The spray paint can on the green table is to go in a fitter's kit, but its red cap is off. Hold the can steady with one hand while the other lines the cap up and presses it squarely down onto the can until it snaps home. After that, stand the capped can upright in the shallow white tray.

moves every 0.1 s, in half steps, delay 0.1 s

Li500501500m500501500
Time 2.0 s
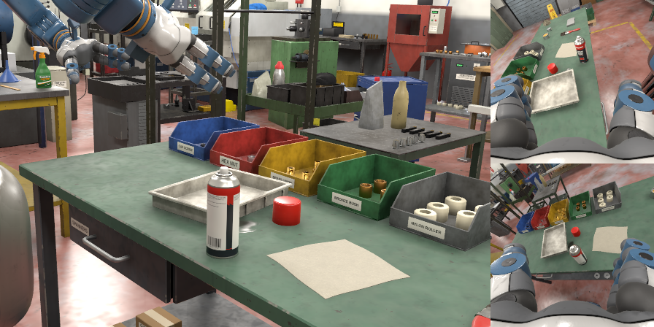C516 R481519474551541576564541435114t500428616i515570617m485570617e395448421 L417541596573538443432525431114t500572616i515429617m485429617e344473575

R506508510498500501500t500505500i500494500m500494500 L505506491500498500500t500495500i500506500m500506500
R514520529494498500500t500511500i500488500m500488500 L515516479497496499500t500488500i500512500m500512500
R525536548487496501500t500511500i500489500m500489500 L527526465496492500500t500488500i500512500m500512500
R535550563484494503500t500510499i500490499m500490499 L536538452494488500500t500489499i500511499m500511499
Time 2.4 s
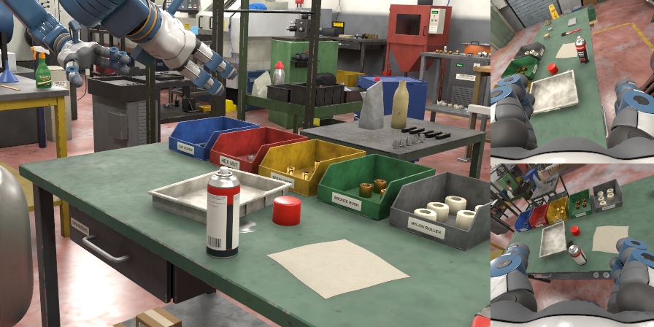C516 R483522478550544575564539434105t500435617i515562618m485562618e399448421 L419543593574537444434524429105t500565617i515438618m485438618e344473575

R540558574482494503500t500508500 L541544444493486499500t500498500i500501500m500501500
R541560578480494504500t500504500i500497500m500497500 L544546440493486499500t500493501i500506501m500506501
R540560579480494504500t500501500i500499500m500499500 L544546438493486499500t500497500i500503500m500503500
R540560579479494502500t500501500i500499500m500499500 L544548438493486499500t500494500i500505500m500505500
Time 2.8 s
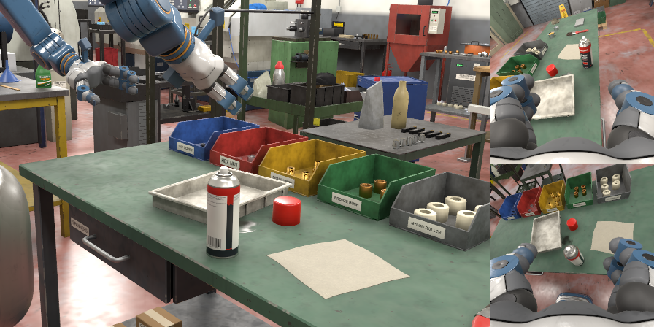C516 R492535495545555570567531432089t500443616i515555617m485555617e419449426 L429553580580534450442521421090t500557617i515444618m485444618e347475576

R541560578479494502500t500507500i500493500m500493500 L544548438493486499500t500489500i500509500m500509500
R541560578480494504500t500501500i500498500m500498500 L545548438493486499500t500500499i500500499m500500499
R540558579482494503500t500503500i500497500m500497500 L545548438491484499500
R540558579481494501500t500510500i500492500m500492500 L544548438491484499500
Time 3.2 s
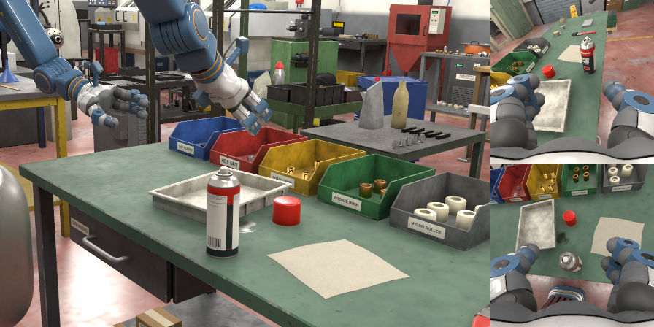C516 R502550515540568562570522432083t500446616i515552618m485552618e444458441 L440565565586530458453516413081t500552616i515449617m485449617e353483581

R541558578479494502500t500500499i500500499m500500499 L542548439494486500500e544546516
R543558577479494502500i500501500m500501500 L544546438494486500500i500499500m500499500e552548511
R544560575481496501500 L545546438493486499500e558554508
R543560577482496503500 L545548438493484499500
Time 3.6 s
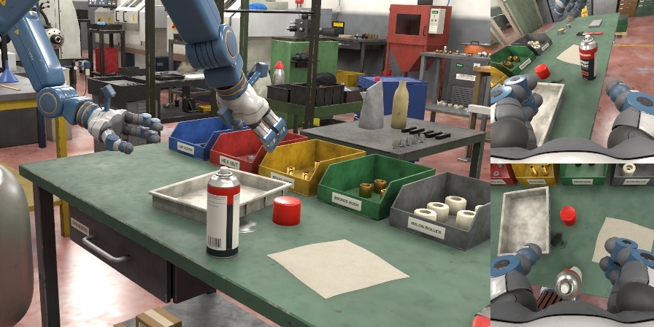C516 R510562530536576554572514432080t500448616i515550617m485550617e454466454 L449574553590528465461511409085t500555616i515447617m485447617e361491583

R541558578480494504500t500499500 L544548438493484499500
R543560575481494501500e543586566 L544548438493484499500
R543562575483494501500e532590576 L545546438493486499500
R540564574483494501500 L544546438493486499500
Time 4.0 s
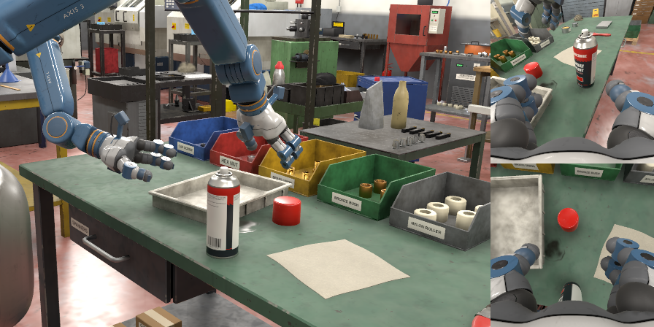C516 R519576547532584544575506434082t500446616i515551618m485551618e465483469 L459585539593525474472507404085t500555616i515447617m485447617e376505583

R536568570486496502500 L542546441493486499500
R534572561489498500500 L540542444493486499500
R528564545 L533534454494488500500
R517550530497500499500 L523524467496492500500
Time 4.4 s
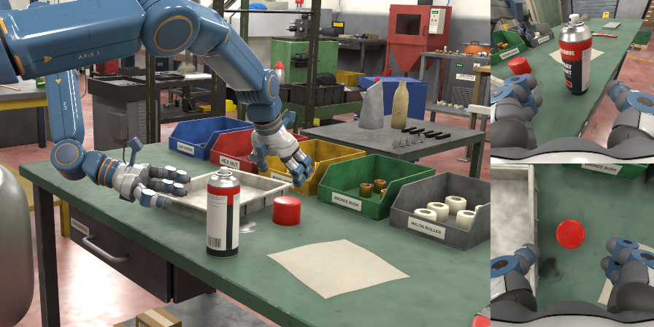C516 R526593563529589536577501436082t500446616i515551618m485551618e469512487 L469596526596523483483501402085t500555616i515447617m485447617e393521575

R508530514 L510514478497496499500e513528490
R502512506
L499500498
hold
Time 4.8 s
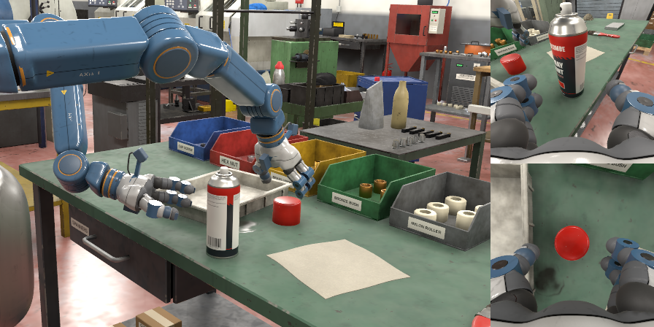C516 R527597565529589535577500436082t500446616i515551618m485551618e468518489 L471598524596522485484500401085t500555616i515447617m485447617e394525573

hold
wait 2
R499496498
hold
hold
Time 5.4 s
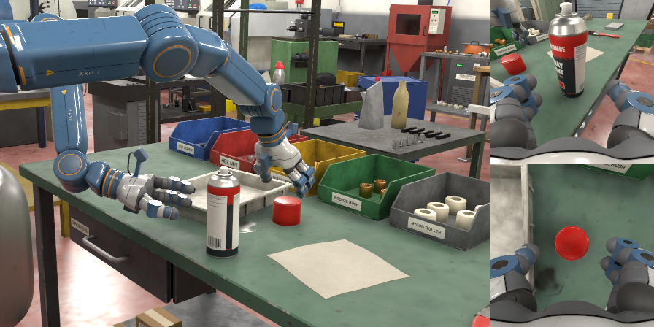C516 R527597565529589535577500436082t500446616i515551618m485551618e468518489 L471598523596522485484500401085t500555616i515447617m485447617e394525573

R500500500
hold
R500502500t500504500i500497500m500497500 L504500500t500496500i500504500m500504500
R502514504i500498500m500498500 L523504497i500503500m500503500
R503530507t500508500i500494500m500494500 L541510494t500491500i500507500m500507500
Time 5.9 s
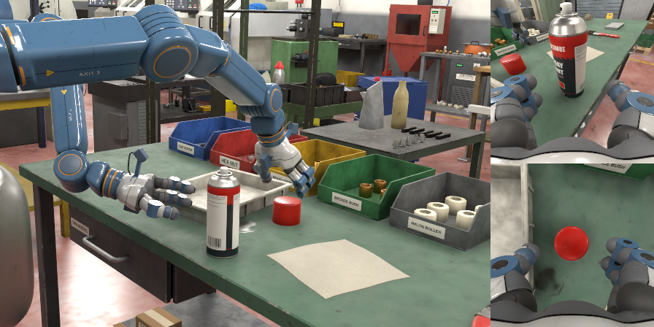C516 R528597565529589535577500436080t500448616i515551618m485551618e468519490 L472598524596522485484500401083t500553616i515448617m485448617e395526573

R504544509t500502500i500499500m500499500 L558514493t500497500i500502500m500502500
R506546508i500499500m500499500 L567516494t500500501
R503542507t500498500 L558514493t500502500
R502534506t500501500i500497500m500497500 L544510492t500498500i500503500m500503500
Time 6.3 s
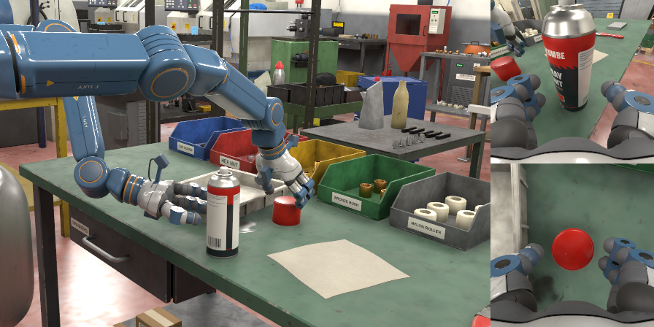C516 R529605567529589535577500436074t500452616i515548618m485548618e467528492 L483601523596522485484500401075t500549616i515451617m485451617e400528568

R502528504t500504500i500498500m500498500 L536506493t500495500
R501524502t500502500i500498500m500498500 L531506496t500498500
R500514500t500504500i500498500m500498500 Lt500496500i500504500m500504500
Rt500500501i500499500m500499500 L504500498t500499500i500501500m500501500
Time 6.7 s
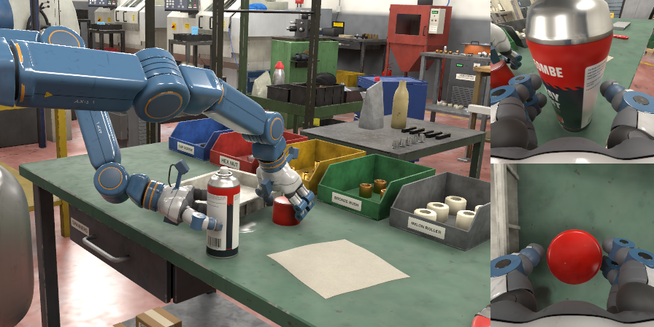C516 R529612568529589535577500436071t500453616i515547618m485547618e465536495 L492603521596522485484500401071t500547616i515453617m485453617e404531564

Rt500499500 Lt500500499
Rt500503500i500497500m500497500 Lt500497500i500503500m500503500
Rt500505500i500495500m500495500 Lt500495500i500505500m500505500
hold
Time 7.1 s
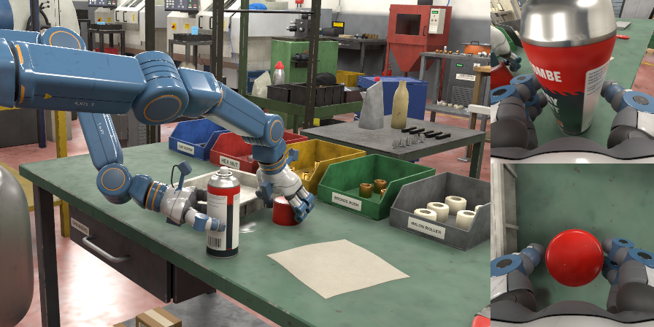C516 R529613568529589535577500436068t500455616i515545618m485545618e465537495 L493603521596522485484500401067t500545616i515455617m485455617e404532563

Rt500505500i500495500m500495500 Lt500500501i500505500m500505500
Rt500505500i500495500m500495500 Lt500501500i500505500m500500501
Rt500500499i500495500m500499500 Lt500495499i500503500m500503500
Rt500501500i500499500 Lt500487497i500507499m500508499
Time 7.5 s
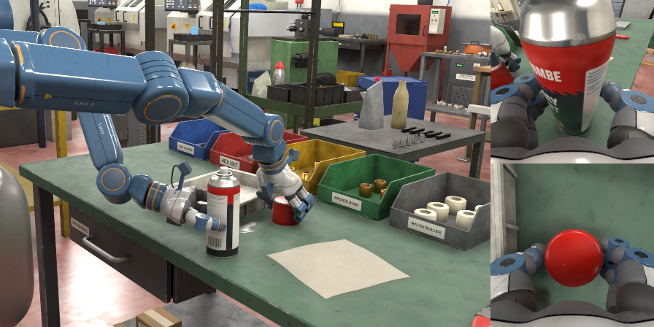C516 R529613568529589535577500436060t500459616i515541618m485542618e465537495 L493603521596522485484500401063t500544616i515459617m485458617e404532563

Rt500508498i500495499m500494499 Lt500481495i500512497m500514497
Rt500515497i500490498m500489498 Lt500482495i500513497m500514497
Rt500519494i500486496m500485496 Lt500482496i500515497m500516497
Rt500517495
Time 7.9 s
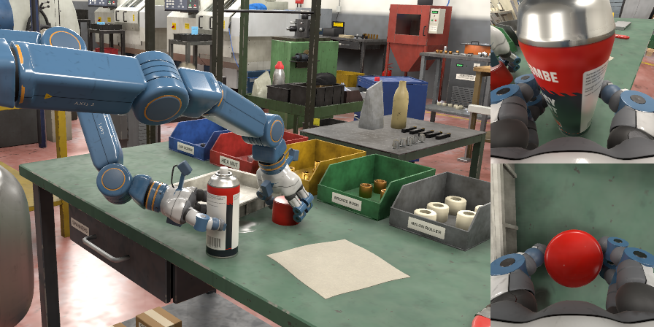C516 R529613568529589535577500436058t500460616i515539618m484541618e465537495 L493603521596522485484500401059t500541615i515459617m485459617e404532563

Rt500517495i500485496m501484496
hold
hold
R497478499
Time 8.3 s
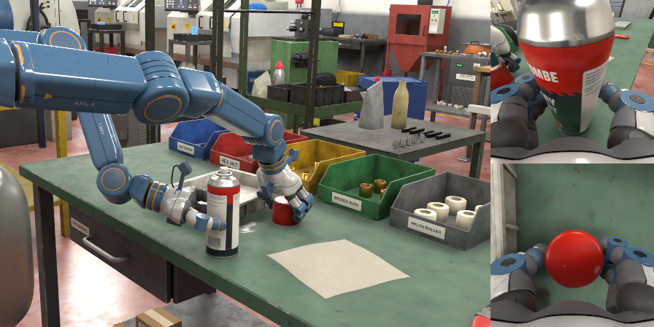C516 R529613568529589535577500436056t500461615i516539617m484541617e465537495 L493603521596522485484500401059t500541615i515459617m485459618e404532563

R497450499
R495424493500502500500
R487410484500506500500e511394476
R477408471500512500500e500374474
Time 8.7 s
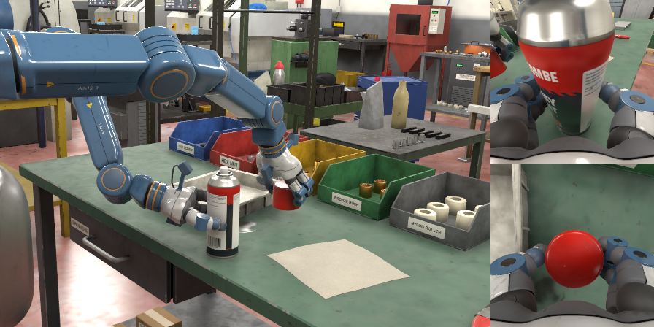C516 R528601567530589535576500435056t500461615i516539617m484541617e467527492 L493603521596522485484500401059t500541616i515459617m485459618e404532563

R465412458500518500500
R459416450500520500500
R458418446500522500500
R458420446499522503500
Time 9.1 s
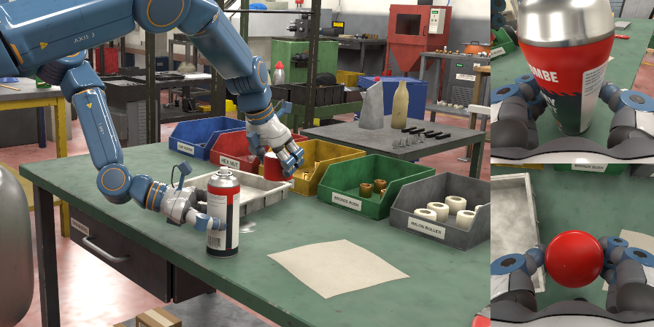C516 R521582557535588531567500425056t500461615i516539617m484541617e465499486 L493603521596522485484500401059t500541616i515459617m485459618e404532563

R458422446499522503500
R454428441498520501500i498486496
R449436437498518501500e446416464
R443452431498514501500
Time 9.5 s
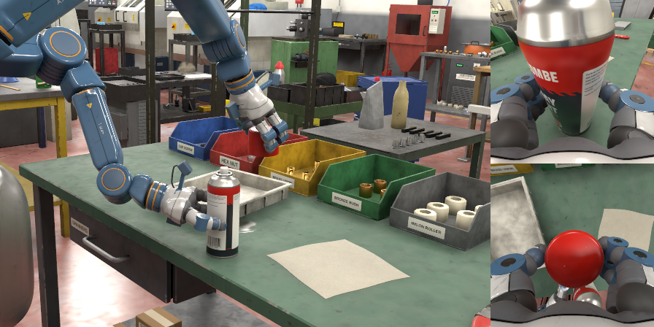C516 R511564543539589524552500415056t500461615i515539617m484541617e453473476 L493603521596522485484500401059t500541616i515459617m485459618e404532563

R440468425500508500500
R440486423500504500500
R443498426
R454502441
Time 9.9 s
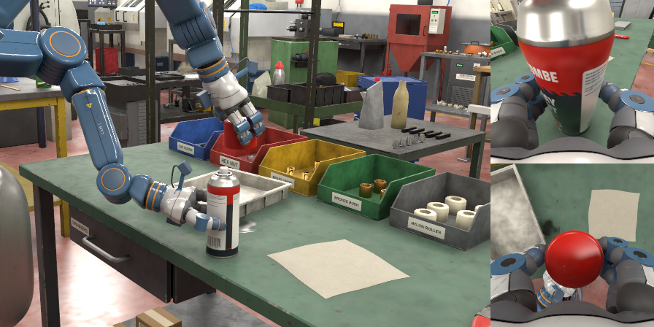C516 R498560526541588523548501413056t500461615i515539617m484541617e443460466 L493603521596522485484500401059t500541616i515459617m485459618e404532563

R468502459
R483502479
hold
R498500501498500501500
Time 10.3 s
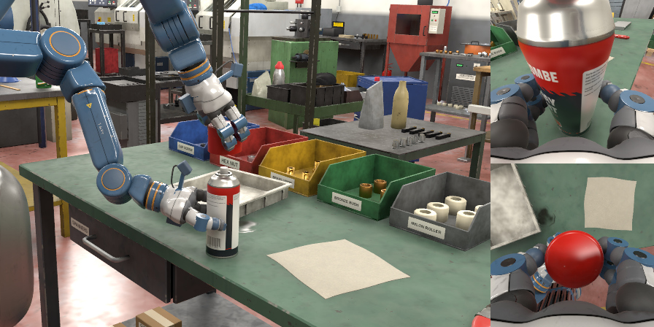C516 R494560520540589523549500413056t500461615i515539617m484541617e440458463 L493603521596522485484500401059t500541616i515459617m485459618e404532563

hold
hold
R501518502496500502500
R502538504493500503500
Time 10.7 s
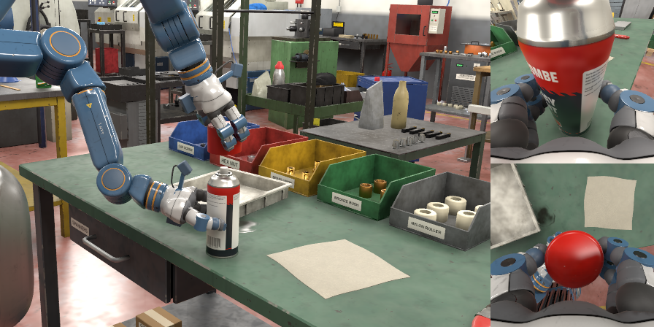C516 R494560521540589522549500413056t500461615i515539617m484541617e440458463 L493603521596522485484500401059t500541616i515459617m485459618e404531563

R502544504
R501540502498500501500e507516536
R498536501e504514535
R498532501e502514532 Le497504503
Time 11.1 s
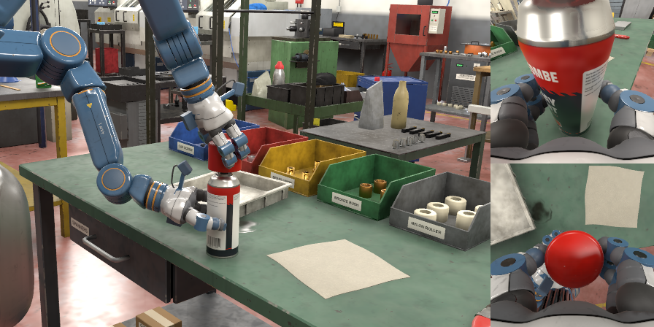C516 R494571521539590519549497413056t500461615i515539617m484541617e443462472 L493603521596522485484500401059t500541616i515459617m485459618e404531563

R500526500e500512526
R499520498e498508520
R499516498e499508518
R498516501i499486497m502484496e498508520
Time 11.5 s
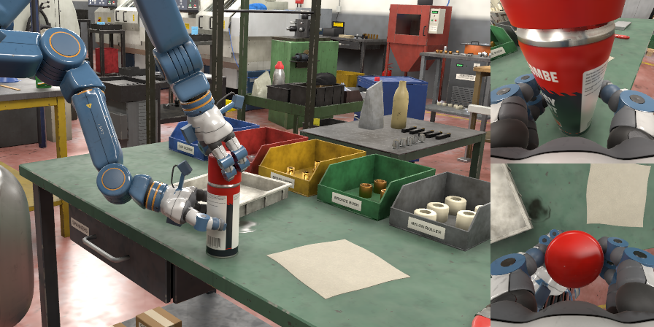C516 R494576521539590519549498413056t500461615i515539617m484540617e443464476 L493603521596522485484500401059t500541616i515459617m485459618e404532564

R500516500e498508520
R499522498498500501500e497510525
R502528499t500517495i500486497m500485497e495514530
R502530499e497516534
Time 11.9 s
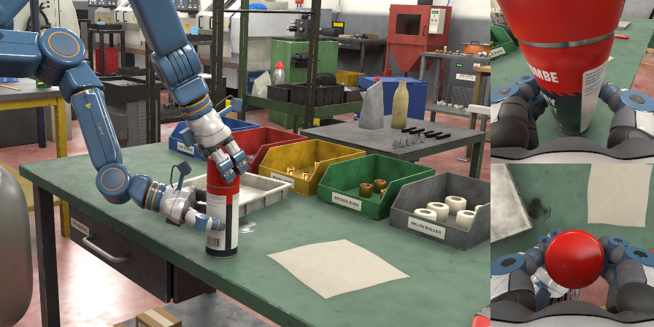C516 R494577521539590519549498413056t500461615i516539617m485541617e442465479 L492603521596522485484500401059t500541616i515459617m484459618e404532564

R504530498e499516529
Re503516523
hold
hold
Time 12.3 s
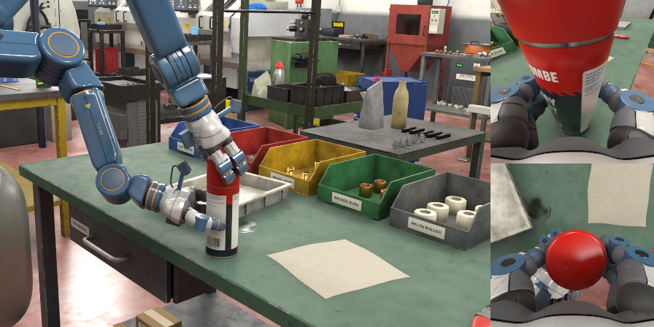C516 R493577521540590520548498412055t500463614i518539617m486542616e441465481 L492603521596522485485500401059t500541616i515459617m484459618e404532563

R506516498
R506504498
R506498498
R504496498
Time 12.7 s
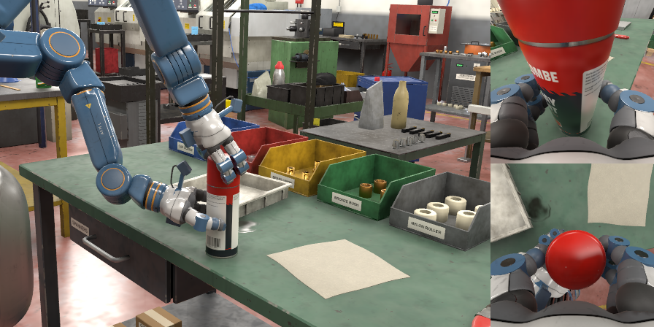C516 R494577521539590519549498413056t500462615i517539617m485541617e443465477 L493603521596522485484500401059t500541616i515459617m485459618e404532564

R502496499
R500496500500500500500
L497500499500498500500
hold
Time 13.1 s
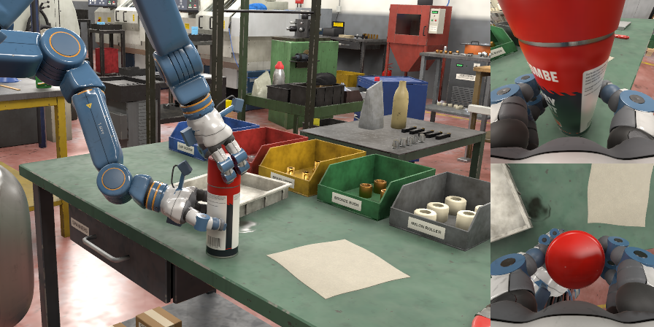C516 R494577521538590519549498413056t500461615i516539617m484541617e443465477 L493603521596522485484500401059t500541616i515459617m485459618e404532564

hold
Rt500513497i500489498m501488498
Rt500504499i500496499m500496499
Rt500499500i500501500m500501500 L500500500
Rt500499500i500501500m500501500
Rt500499500i500502500m500502500
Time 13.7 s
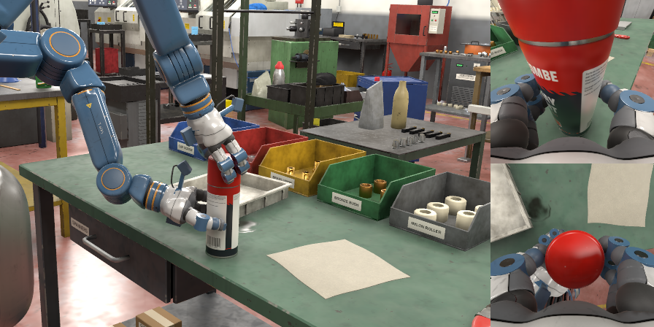C516 R494576521538590519549498413059t500460615i516540617m484542617e443465477 L493603521596523485485500401059t500541616i515459617m485459618e404532564

Rt500498500i500502500m500502500
Rt500494500i500506500m500506500
Rt500490500i499507500m501507500
Rm501505500
R499500498t500495501m501502500
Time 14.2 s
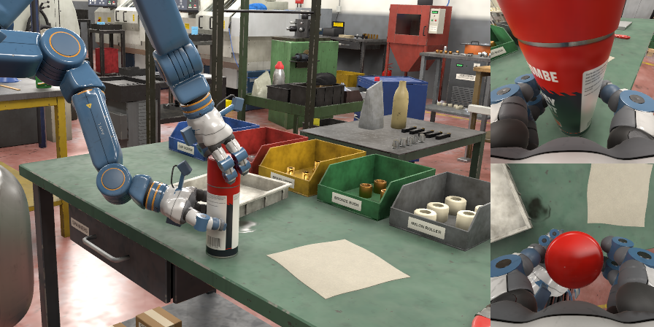C516 R494576521538590519549497413073t500452615i516547618m485548617e443464477 L493603521596522485485500401059t500541616i515459617m485459618e404532563

hold
hold
R500496500t500498500i500503500m500502500
R500480500t500492500i500509500m500508500
R499458498t500491500i500510500m500510500
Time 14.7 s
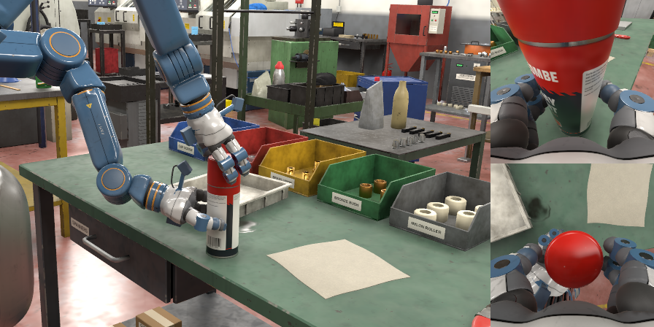C516 R494576521538590519549497413077t500449616i516548617m485549617e443464476 L493603521596522485485500401059t500541616i515459617m485459618e404532563

R502436488
R506424478
R518430455
R529446434 L498496501
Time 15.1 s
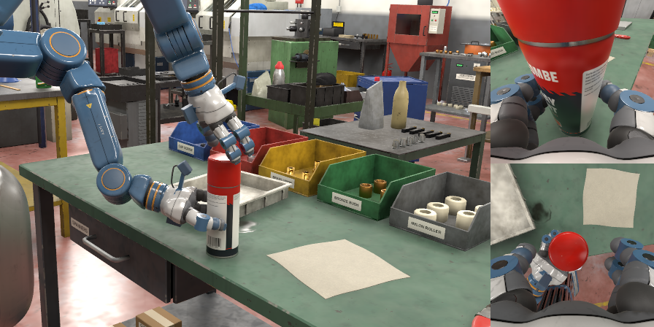C516 R495563519539590519549497413094t500441616i516557618m485558617e443459464 L493603521596522485485500401059t500541616i515459617m485459618e404532563

R535456423 L500478504
R537460422 L500454511
R535462423 L499428522
R531464429 L498416536m501516496e472430527
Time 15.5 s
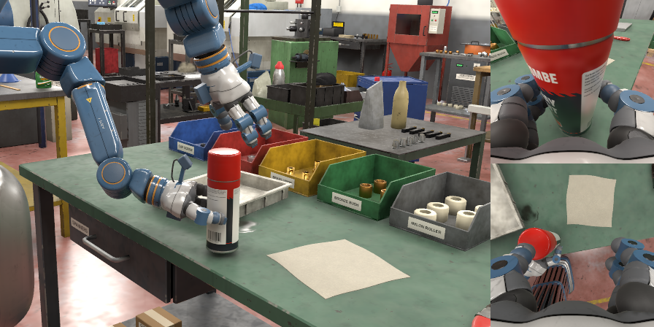C516 R502553504538590519549498413095t500441616i516558618m485558617e441456448 L493599522596523485485500401059t500541616i515459617m484459618e403528565

R524470444 L497430560500496500500e464442533
R517480463 L498454583500492500500e462464533
R509490481 L498474598500488500500e462480533
L497490601500488500500e464496533
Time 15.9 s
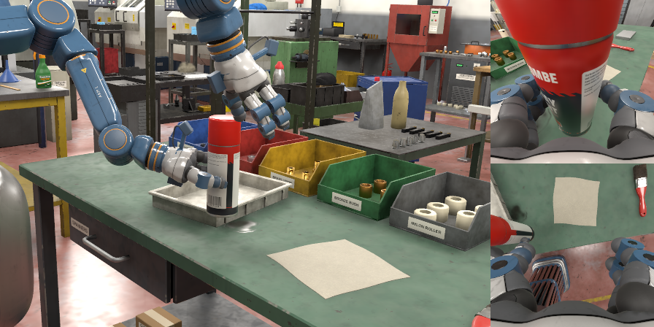C516 R508547491538590519549498413095t500441616i516558618m485558617e438455439 L492585535597523488488500401059t500541616i514459617m484459618e396516571

L497498601499488498500
L497500601501488497500
L497500601502488499500
L497500601500488500500
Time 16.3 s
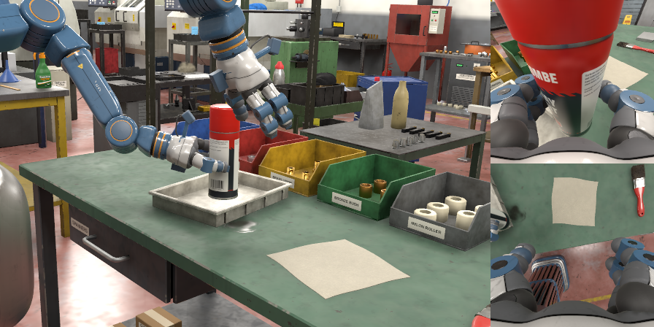C516 R508546491538590519549498413095t500441616i516558618m485558617e438454439 L491584557597522497497500400059t500541616i514459617m484459618e388516577

L497502601500488500500e473518522
L496502599500488500500e472518521
L495500597500488500500e475516517
L496498588500490500500
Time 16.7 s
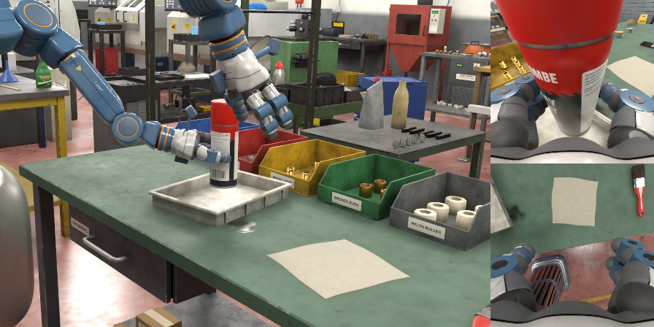C516 R508546491538590519549497413095t500441616i516558618m485558617e438455439 L491585580597522506506500400059t500541616i514459617m484459618e383519582

L496498569500492500500
L497500549500494500500
L499498524
hold
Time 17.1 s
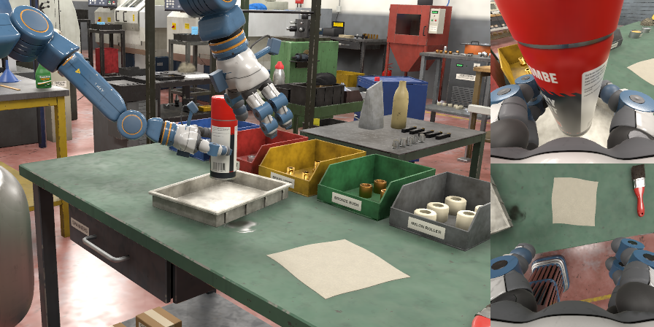C516 R508546491538590519549497413095t500441616i516558618m485558617e438455439 L490585596597523512512500401059t500541616i514459617m484459618e379522584

L499496498
Lt500483496i501515496m502516496
hold
hold
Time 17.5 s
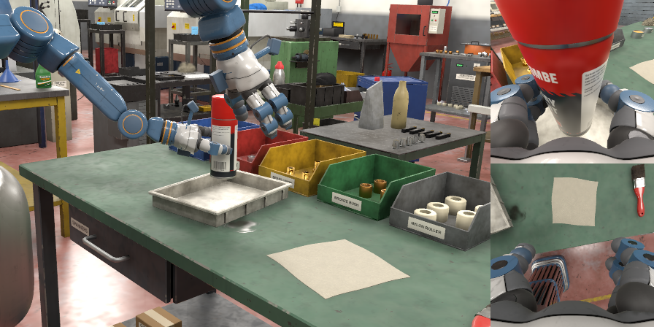C516 R508546491538590519549497413095t500441616i516558618m485558617e438455439 L490585597597523512512500401059t500541616i515459617m484459618e379522584

hold
R497500499 L498496496
hold
L497496499
hold
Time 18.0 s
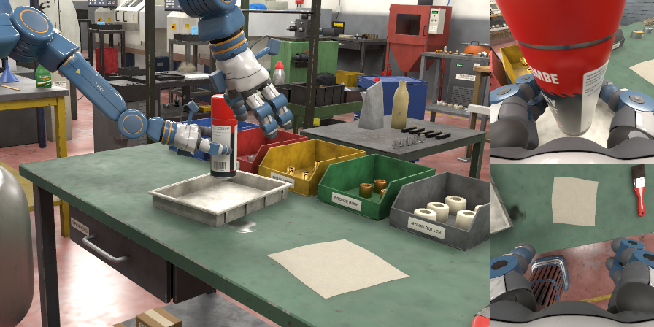C516 R508546491538590519549497413095t500441616i516558618m485558617e438455439 L490585596597523512512500401059t500541616i515460617m484459618e379522584

hold
L500516500
L500538500
L497554499
L498556501502500499500
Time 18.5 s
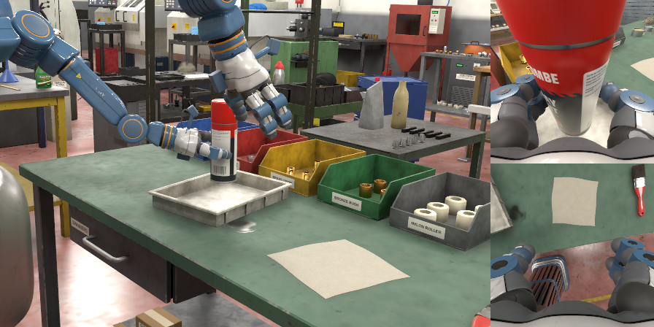C516 R508546491538590519549497413095t500441616i516558618m485558617e438455439 L490589596597523512512500401059t500541616i515460617m485459618e380525584

L497546499
L497532499
L497520499
L499516498
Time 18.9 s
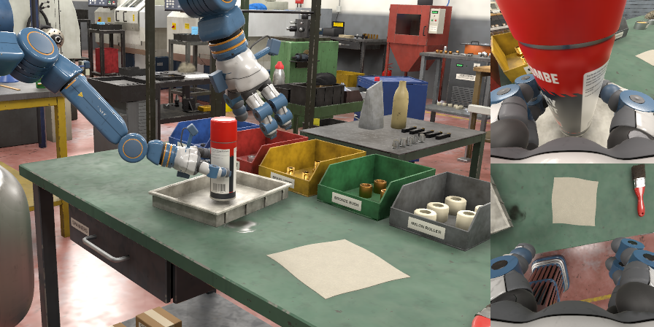C516 R508546491538590519549497413095t500441616i516558618m485558617e438455439 L490601596597522512512500401059t500541616i515460617m485459618e382535582

L500508500
L500502500501500502500
L497500499
hold
